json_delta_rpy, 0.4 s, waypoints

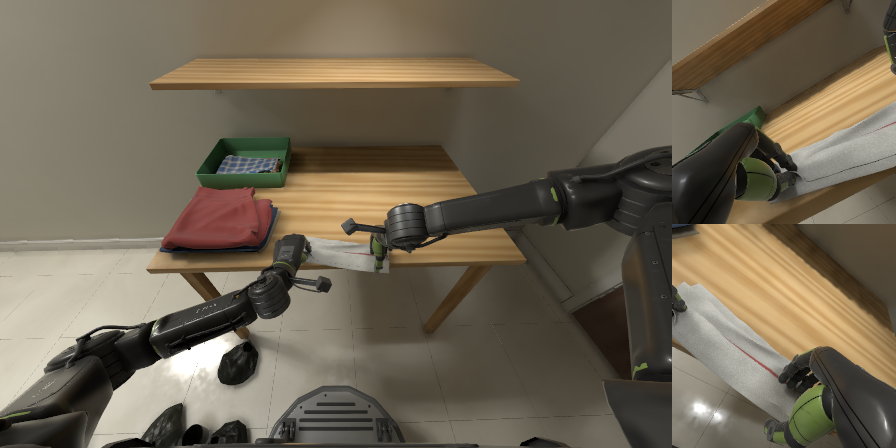R 452 -107 38, -15 5 -99, 99 -4 -15, 47, tips 15 15 125, 21 77 126, 4 77 125, -13 77 121, -27 78 109. L 489 86 17, 50 -15 -85, -86 -2 -50, 0, tips 16 -43 125, 24 -54 127, 3 -45 125, -13 -47 122, -28 -49 110. Base. Head 0 46. Camera 102 0 534, 70 0 -72, 0 -100 0

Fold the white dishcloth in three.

{"right": {"position": {"x": 1.8, "y": 32.3, "z": 7.8}, "rotation": {"roll": 1.8, "pitch": -0.5, "yaw": -1.4}, "grip": 0.37, "thumb": {"thumb_x": 0.0, "thumb_y": 10.8, "thumb_z": -2.1}, "index": {"index_x": 0.2, "index_y": -6.1, "index_z": -1.2}, "middle": {"middle_x": 0.0, "middle_y": -4.4, "middle_z": -0.9}, "ring": {"ring_x": 0.0, "ring_y": -0.8, "ring_z": -0.1}, "little": {"little_x": 0.0, "little_y": -0.2, "little_z": -0.1}}, "left": {"position": {"x": -0.1, "y": 0.2, "z": -2.6}, "rotation": {"roll": 0.0, "pitch": 0.1, "yaw": 0.0}, "thumb": {"thumb_x": 2.9, "thumb_y": -29.4, "thumb_z": -14.7}, "index": {"index_x": -4.5, "index_y": 17.8, "index_z": -7.8}, "middle": {"middle_x": 1.9, "middle_y": 6.5, "middle_z": -3.7}, "ring": {"ring_x": 0.0, "ring_y": -0.8, "ring_z": -0.1}, "little": {"little_x": 0.5, "little_y": -0.4, "little_z": -0.4}}, "base": {"forward": -0.3, "left": 0.0, "turn_left": 0.0}}
